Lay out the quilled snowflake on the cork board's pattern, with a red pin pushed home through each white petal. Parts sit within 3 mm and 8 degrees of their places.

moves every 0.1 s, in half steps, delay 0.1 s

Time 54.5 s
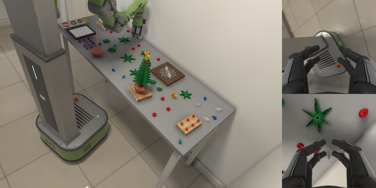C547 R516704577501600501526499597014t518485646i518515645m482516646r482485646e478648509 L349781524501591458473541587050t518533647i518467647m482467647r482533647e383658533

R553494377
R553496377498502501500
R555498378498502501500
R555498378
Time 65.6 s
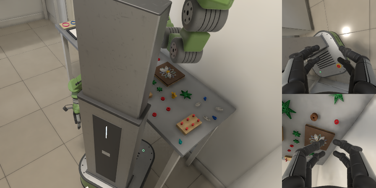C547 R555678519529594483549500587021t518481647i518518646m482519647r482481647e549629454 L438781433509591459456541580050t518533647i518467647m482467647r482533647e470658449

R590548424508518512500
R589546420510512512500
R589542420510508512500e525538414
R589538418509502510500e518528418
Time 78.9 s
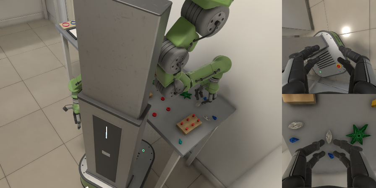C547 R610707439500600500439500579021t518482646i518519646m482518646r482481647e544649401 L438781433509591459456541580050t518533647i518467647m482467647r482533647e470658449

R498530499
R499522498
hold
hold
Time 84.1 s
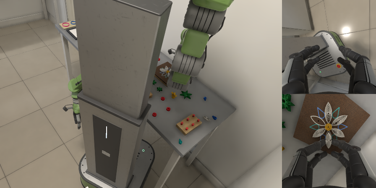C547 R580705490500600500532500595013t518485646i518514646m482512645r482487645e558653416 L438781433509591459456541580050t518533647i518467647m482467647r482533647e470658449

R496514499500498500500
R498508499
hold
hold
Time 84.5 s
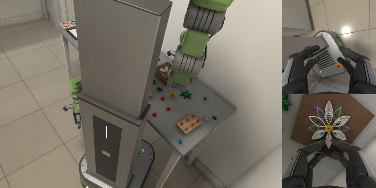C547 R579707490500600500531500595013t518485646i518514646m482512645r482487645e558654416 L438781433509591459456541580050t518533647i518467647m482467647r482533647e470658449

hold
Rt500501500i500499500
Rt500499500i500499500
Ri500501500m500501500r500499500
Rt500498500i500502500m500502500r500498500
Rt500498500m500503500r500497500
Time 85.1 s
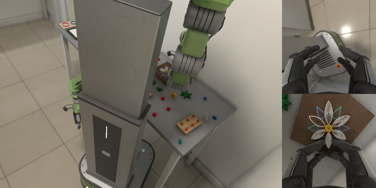C547 R579707490500600500531500595014t518484646i518514646m482513645r482487645e558654416 L438781433509591459456541580050t518533647i518467647m482467647r482533647e470658449

Ri500502500
Ri500502500m500503501r500497501
Ri500502500m500503501r500497501
Rt500499500m500503501
Ri500501501
Rr500499500
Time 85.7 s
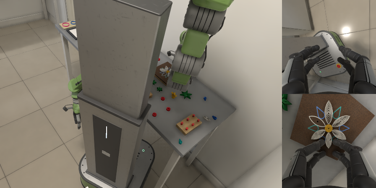C547 R579707490500600500531500595021t518481646i518518646m482518646r482482646e558654416 L438781433509591459456541580050t518533647i518467647m482467647r482533647e470658449

R500492500i500501500
R500478500
R507468494500502500500
R519466488501504502500
R544476471502510506500
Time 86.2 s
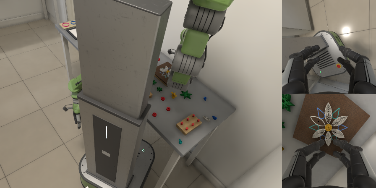C547 R580703490500600500532500595022t518481646i518519646m482518646r482482646e559653416 L438781433509591459456541580050t518533647i518467647m482467647r482533647e470658449

R570492446503514510500
R584506423504518513500
R585512404506518515500
R577512392506518513500
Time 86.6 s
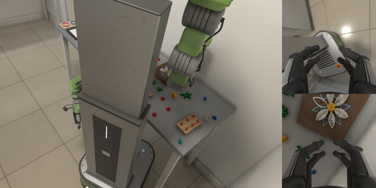C547 R593701480493600503541500591022t518481646i518519646m482518646r482482646e559653412 L438781433509591459456541580050t518533647i518467647m482467647r482533647e470658449

R566510385506516513500
R554506378508516512500
R542504373508516512500
R529502371506514513500
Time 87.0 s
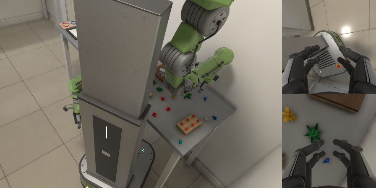C547 R607703456483598511552499585022t518481646i518519646m482518646r482482646e554653407 L438781433509591459456541580050t518533647i518467647m482467647r482533647e470658449

R518498368505512511500
R506498371505512511500
R495498383505512509500e490474509 Le502500499
R488498408502508508500
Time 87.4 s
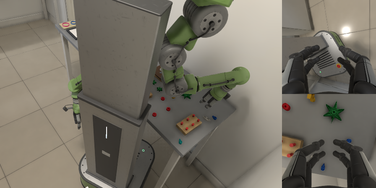C547 R612703428476595520561499580022t518481646i518519646m482518646r482482646e550650407 L438781433509591459456541580050t518533647i518467647m482467647r482533647e470658449

R486502439499504504500
R490504467499502502500
hold
R499502498
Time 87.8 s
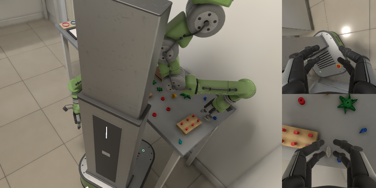C547 R609703414474594523564499576022t518481646i518519646m482518646r482482646e549647408 L438781433509591459456541580050t518533647i518467647m482467647r482533647e470658449

hold
hold
hold
R499508498
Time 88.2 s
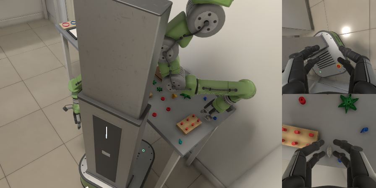C547 R609703414474594522564500577022t518481646i518519646m482518646r482482646e549647408 L438781433509591459456541580050t518533647i518467647m482467647r482533647e470658449

R501516498
R502526499
R502534499500502500500
R500530500
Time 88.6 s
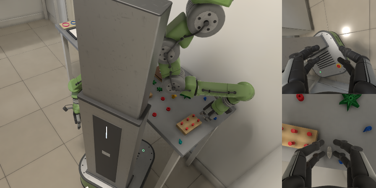C547 R609707414473594522564500577022t518481646i518519646m482518646r482482646e550648408 L438781433509591459456541580050t518533647i518467647m482467647r482533647e470658449

R500522500
R500510500499500498500
hold
Rm500501501r500499501
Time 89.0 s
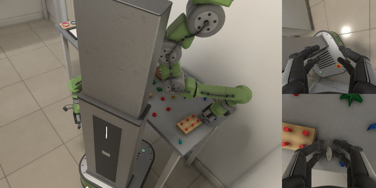C547 R610711414474594522565500576022t518481646i518519646m482518646r482482646e550650408 L438781433509591459456541580050t518533647i518467647m482467647r482533647e470658449

hold
Rt500502501i500498501m500499501r500501501
Rt500501500i500498500m500498500r500501500
Rt500502499i500497499m500497499r500503499
Rt500503499i500496499m500495499r500504499
Rm500496499
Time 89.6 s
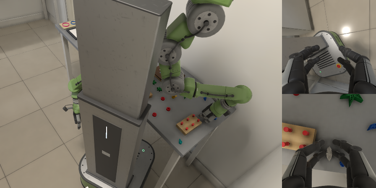C547 R610711414474594522565500576018t518483646i518517646m482516646r482484646e549650408 L438781433509591459456541580050t518533647i518467647m482467647r482533647e470658449

hold
hold
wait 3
R500488500
R500476500
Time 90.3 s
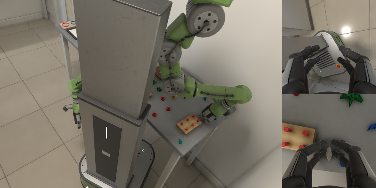C547 R610711414474594522565500576013t518485646i518514646m482515646r482484646e549650408 L438781433509591459456541580050t518533647i518467647m482467647r482533647e470658449

R504472507500498500500
R511476518500494500500
R520478546500482500500
R524480574500470500500
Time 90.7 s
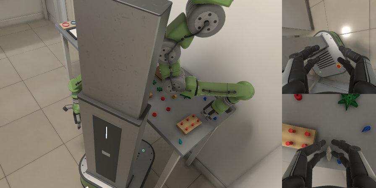C547 R611706415474594521563500577013t518485646i518514646m482515646r482484646e550649408 L438781433509591459456541580050t518533647i518467647m482467647r482533647e470658449

R508480600499456498500
R486482617499446498500e524488503
R461482618499442498500e516482506 Le492498502
R443484612502442499500e510480507 Le496500501
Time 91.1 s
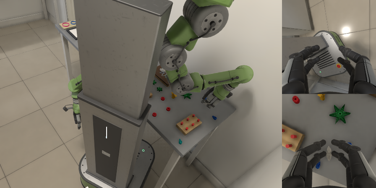C547 R612702435470595511537501593013t518485646i518514646m482515646r482485646e557647408 L438781433509591459456541580050t518533647i518467647m482467647r482533647e470658449

R428488604502442501500e505486509
R418488599502444501500e505490511 Le506502498
R410490593502446501500e504496513
R404492586502446501500e506498519
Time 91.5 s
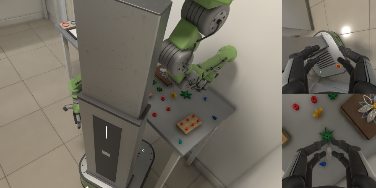C547 R595699460468595496490501599013t518485646i518514646m482514646r482485646e559644411 L438781433509591459456541580050t518533647i518467647m482467647r482533647e470658449

R399494582502448501500e505498526
R393496577503450503500e504498534
R392500571501452504500
R398502563501456504500
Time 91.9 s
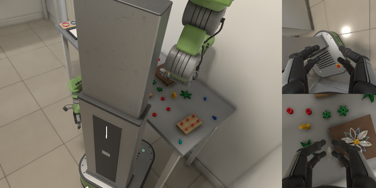C547 R576698475471595485457501590013t518485646i518514646m482514646r482485646e560643416 L438781433509591459456541580050t518533647i518467647m482467647r482533647e470658449

R416508547501466504500
R438512531501476504500
R467516514
R488518503502496501500
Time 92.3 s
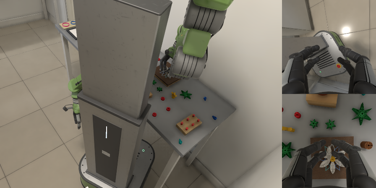C547 R557700486475594477434501575013t518485646i518514646m482514646r482485646e559644425 L438781433509591459456541580050t518533647i518467647m482467647r482533647e470658449

hold
hold
hold
hold
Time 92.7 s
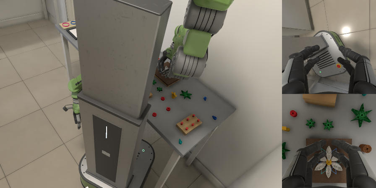C547 R557702486474594477434500575013t518485646i518514646m482514646r482485646e559645425 L438781433509591459456541580050t518533647i518467647m482467647r482533647e470658449

R502506499500502500500
R502514501500504500500
R502516501
R502514501
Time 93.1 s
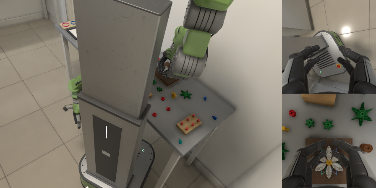C547 R557704487474594478435500576013t518485646i518514646m482514646r482485646e559646425 L438781433509591459456541580050t518533647i518467647m482467647r482533647e470658449

R502508499
hold
hold
hold
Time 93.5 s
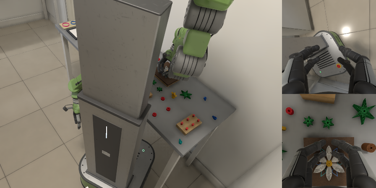C547 R557706487474594478435500576013t518485646i518514646m482514646r482485646e559646425 L438781433509591459456541580050t518533647i518467647m482467647r482533647e470658449

Rt500499500i500501500m500499500
Rt500498500i500502500m500501500r500499500
Rt500497501i500504501m500504501r500497501
Rt500497501i500504501
hold
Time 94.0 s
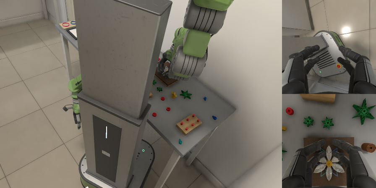C547 R557706487474594478435500576016t518483646i518516646m482516646r482484646e559646425 L438781433509591459456541580050t518533647i518467647m482467647r482533647e470658449

hold
R500484500m500501500r500499500
R500468500
R499462498504500493500
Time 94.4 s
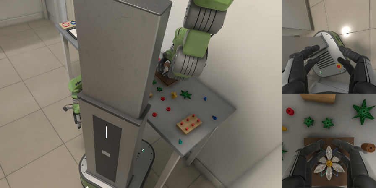C547 R557705487474594478435500576021t518481647i518518647m482518647r482482647e559646425 L438781433509591459456541580050t518533647i518467647m482467647r482533647e470658449

R499464496513500486500
R502472491521498473500
R505482488529500464500
R505496488525500470500
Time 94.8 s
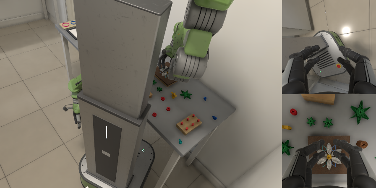C547 R558697486489599489435501576021t518481647i518518647m482519647r482481647e556646415 L438781433509591459456541580050t518533647i518467647m482467647r482533647e470658449

R504506493516500483500
R503508497508502493500
hold
R500500500500500500500
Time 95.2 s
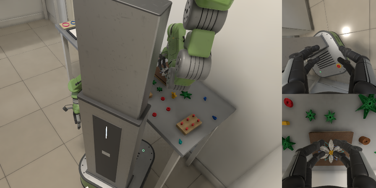C547 R559698485500600500435500576021t518481647i518518647m482519647r482481647e556648409 L438781433509591459456541580050t518533647i518467647m482467647r482533647e470658449

R499500498
R499498498
R499490498e500486500 L499490498e500490500
R501474498e500472500 L499474498e500474500
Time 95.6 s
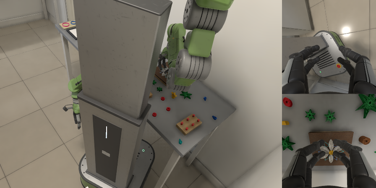C547 R559698485500600500435500576021t518481647i518518647m482519647r482481647e556648409 L438781433509591459456541580050t518533647i518467647m482467647r482533647e470658449

R501460498e500458500 L502458499e500460500
R500448500e501452502 L500448500e506452498
R500442500e501450502 L500444500e512452497
R500446500e501452502 L500446500e510454497
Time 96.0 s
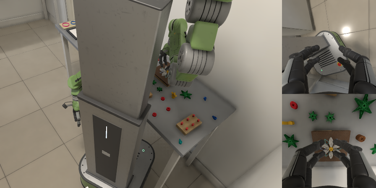C547 R559688485500600500435500576021t518481647i518518647m482519647r482481647e556637410 L438771433509591459456541580050t518533647i518467647m482467647r482533647e472648448

R499454498e501454502 L502452499e502454499
R499464498e500456500 L498462499e487456504
R500478500e500468500 L499478498e481466506
Le488486503
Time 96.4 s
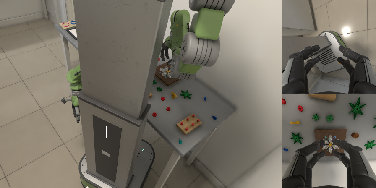C547 R559679485500600500435500576021t518481647i518518647m482519647r482481647e556629409 L438762433509591459456541580050t518533647i518467647m482467647r482533647e470639449

L500500500
hold
hold
R501498498
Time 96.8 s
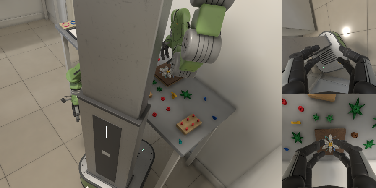C547 R559679486500600500435500576021t518481647i518518647m482519647r482481647e556628409 L438762433509591459456541580050t518533647i518467647m482467647r482533647e470639449

R508498500
R520500503501500498500
R542506507505498494500
R570518511508496491500
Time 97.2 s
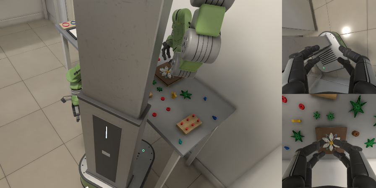C547 R562679486501600501435500576021t518481647i518518647m482519647r482481647e556628410 L438762433509591459456541580050t518533647i518467647m482467647r482533647e470639449

R598526507509490489500
R613530496511486486500
R620530484513480486500
R621526471515474487500
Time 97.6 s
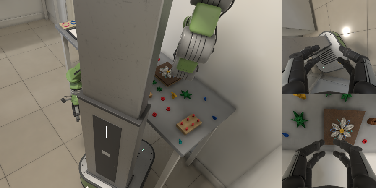C547 R583684487508599508429500570021t518481647i518518647m482519647r482481647e556630409 L438762433509591459456541580050t518533647i518467647m482467647r482533647e470639449

R614520456515470487500
R608516441513466488500
R597514424513460488500
R584510409512456490500
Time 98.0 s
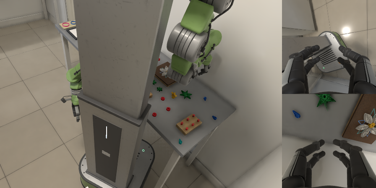C547 R608689477511597521414499552021t518481647i518518647m482519647r482481647e554631404 L438762433509591459456541580050t518533647i518467647m482467647r482533647e470639449

R563508394510454493500
R541508382509454495500
R511510374507456496500e458504506
R486512373505458496500e454510513 Le502500499
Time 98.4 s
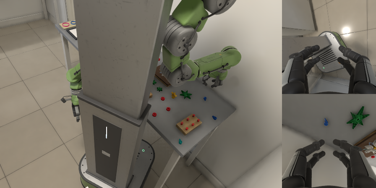C547 R620691455506594532402499520021t518481647i518518647m482519647r482481647e547631403 L438762433509591459456541580050t518533647i518467647m482467647r482533647e470639449

R462516378502460499500
R445520383500466500500
R432524395498472501500
R426526411498478499500
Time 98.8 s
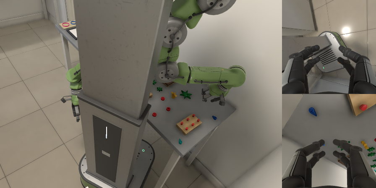C547 R611695429498593536400500494021t518481647i518518647m482519647r482481647e537631407 L438762433509591459456541580050t518533647i518467647m482467647r482533647e470639449

R435526436498486501500
R453522462496492501500
R475514480
R491506492
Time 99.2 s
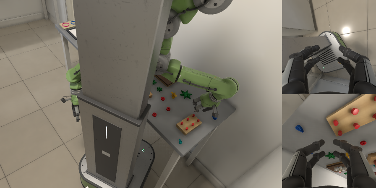C547 R599699417495594534401501485021t518481647i518518647m482519647r482481647e529628414 L438762433509591459456541580050t518533647i518467647m482467647r482533647e470639449

R497502497
hold
R500500500
R500492500
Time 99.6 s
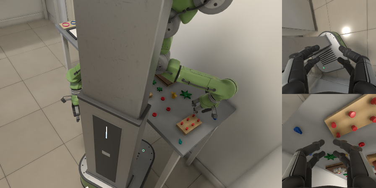C547 R598700416495594534401500484021t518481647i518518647m482519647r482481647e528628415 L438762433509591459456541580050t518533647i518467647m482467647r482533647e470639449

R500480500
R503474497500498500500
R507478494500492500500
R512490484500480500500
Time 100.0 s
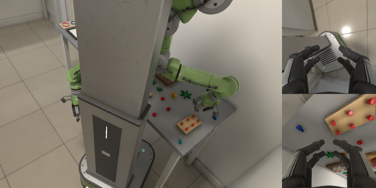C547 R599696416495594533401501483021t518481647i518518647m482519647r482481647e528627415 L438762433509591459456541580050t518533647i518467647m482467647r482533647e470639449

R514506471498464501500
R506512463498450501500
R487512462499442502500
R474512468501448502500
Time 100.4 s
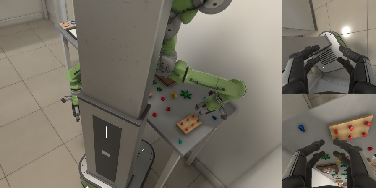C547 R599697408483594529413500450021t518481647i518518647m482519647r482481647e537628414 L438761433509591459456541580050t518533647i518467647m482467647r482533647e470639449

R475512480501466502500
R483510490500484500500
R491504496500494500500 L500500500
hold
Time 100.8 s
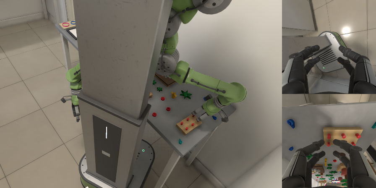C547 R595699406478594526422500437021t518481647i518518647m482519647r482481647e537628414 L438762433509591459456541580050t518533647i518467647m482467647r482533647e470639449

hold
hold
hold
R500514500
R500526500
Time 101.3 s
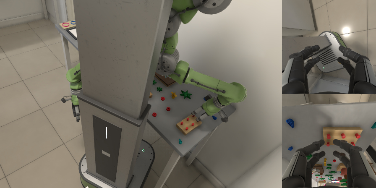C547 R595699405478594526422500437021t518481647i518518647m482519647r482481647e537628414 L438762433509591459456541580050t518533647i518467647m482467647r482533647e470639449

R500532500
R500530500
R500518500
hold
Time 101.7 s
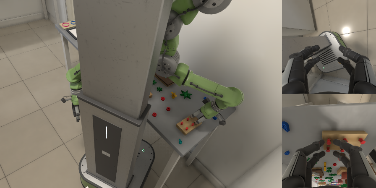C547 R595706406478594526422499437021t518481647i518518647m482519647r482481647e538629414 L438762433509591459456541580050t518533647i518467647m482467647r482533647e470639449

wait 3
Rt500503500i500497500m500497500r500503500
Rt500506500i500495500m500494500r500506500
Ri500495500
Rt500506500i500495500m500494500r500506500
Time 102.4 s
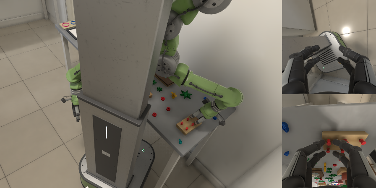C547 R595706406478594526422500437014t518485647i518515647m482515647r482485647e538630414 L438762433509591459456541580050t518533647i518467647m482467647r482533647e470639449

Rt500502499i500498499m500498499r500502499
Rt500505498i500493497m500493497r500507497
Rt500508496i500488495m500489495r500511495
Rt500509496i500487495m500488495r500512495
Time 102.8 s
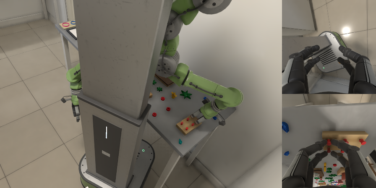C547 R595706406478594526422500437007t518489646i518512646m482511646r482489646e538630414 L438762433509591459456541580050t518533647i518467647m482467647r482533647e470639449

Ri500489496
hold
hold
hold
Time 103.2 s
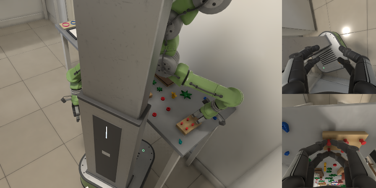C547 R595706406478594526422500437004t518490646i518510645m482506644r482493644e538630414 L438762433509591459456541580050t518533647i518467647m482467647r482533647e470639449

hold
hold
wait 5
R500498500
R500486500
